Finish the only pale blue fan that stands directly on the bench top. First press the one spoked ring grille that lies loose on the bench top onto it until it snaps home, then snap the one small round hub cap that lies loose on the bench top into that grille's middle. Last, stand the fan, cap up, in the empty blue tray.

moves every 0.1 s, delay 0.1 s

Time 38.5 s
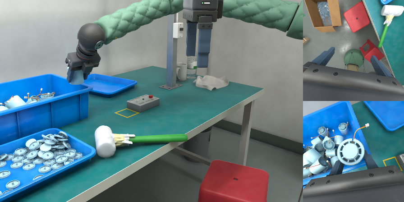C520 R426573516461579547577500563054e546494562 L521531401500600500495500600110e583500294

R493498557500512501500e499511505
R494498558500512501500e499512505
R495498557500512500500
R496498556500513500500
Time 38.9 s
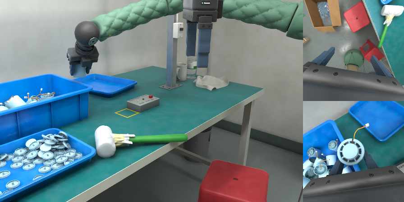C520 R423573541470579553587501548054e549495569 L521531402500600500495500600110e583500294

R498499557501513500500
R500499559501513500500
R501497558500513500500
R503497556500513501500
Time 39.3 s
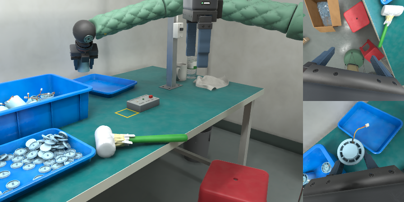C520 R422573565481579558595500531054e550499574 L521531402500600500495500600110e583500294

R505500555500512500500
R506503554501512500500
R505508552501512500500
R505513549501511500500
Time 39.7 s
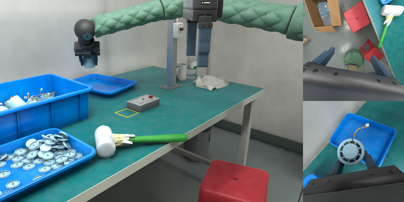C520 R424574588492579561599500513055e552503578 L521531402500600500495500600110e583500294

R505520544500509500500
R505526538500508501500
R505531527501506501500
R504534517501504500500
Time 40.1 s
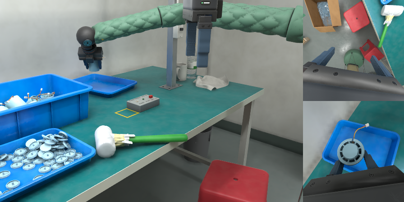C520 R426585606500579561600500500055e551511579 L521531402500600500495500600110e583500294

R503531509500502500500
R502525503500501500500
R502515500
R502507499
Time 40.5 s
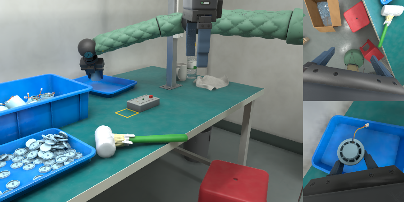C520 R426598610502579561600500497055e549520577 L521531402500600500495500600110e583500294

hold
hold
hold
R502498499
R502501498
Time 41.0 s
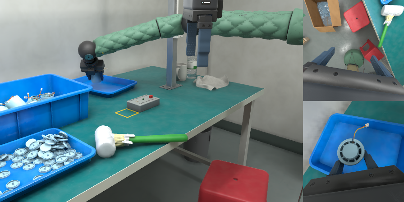C520 R426599610502579561600500497055e549522576 L521531402500600500495500600110e583500294

R502507498
R502512497
R503516497
R502515498
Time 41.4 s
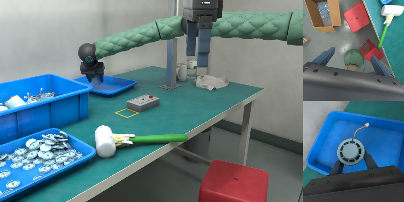C520 R426603610502579561600500497055e548524575 L521531402500600500495500600110e583500294

R502512499
R502508499
R503503499
R503500499
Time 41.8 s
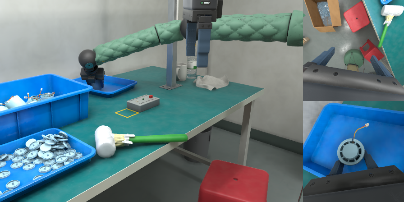C520 R426609609502579561600500497055e548528574 L521531402500600500495500600110e583500294

hold
hold
hold
R502499500500501500531
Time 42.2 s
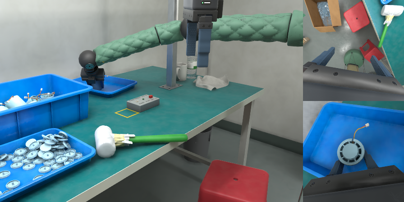C520 R426610609502579562600500497054e548528574 L521531402500600500495500600110e583500294

hold
hold
hold
R502494498
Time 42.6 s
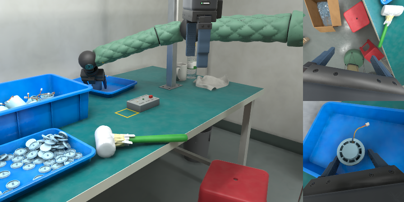C520 R426610609503579561600500496085e547529573 L521531402500600500495500600110e583500294

R502489495
R502480489e493497485
R501469484
R501457480
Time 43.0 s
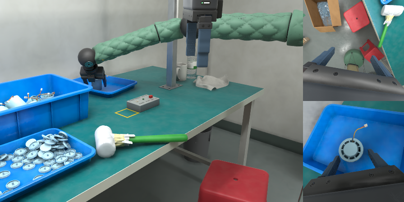C520 R426605607503579562600500496085e548526574 L521531402500600500495500600110e583500294

R501452479
R502451480
R502455484500500500500
R501461488
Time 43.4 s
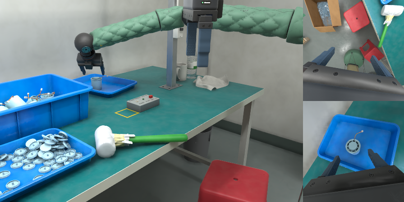C520 R426587598502579562600500496085e549514575 L521531402500600500495500600110e583501294

R501474492
R501485495
hold
hold
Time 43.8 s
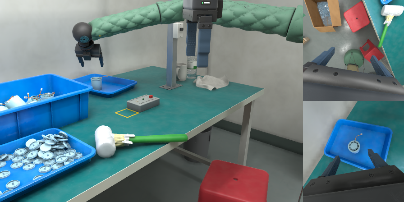C520 R425577595502579562600500496085e549508575 L521531402500600500495500600110e583501295

R502498500
hold
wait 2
R502497498
hold
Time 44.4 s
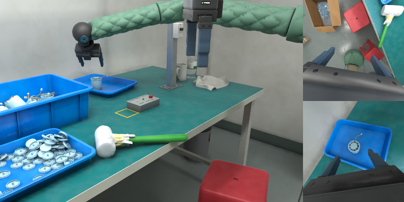C520 R426577595502579562600500496085e549508575 L521531402500600500495500600110e583501294

hold
hold
hold
hold
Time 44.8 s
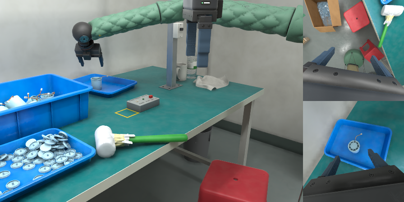C520 R426577595502579562600500496085e549507575 L521531402500600500495500600110e583501294

hold
hold
hold
hold
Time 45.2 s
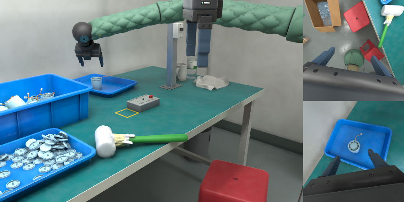C520 R426577595502579562600500496085e549507575 L521531402500600500495500600110e583501295

done
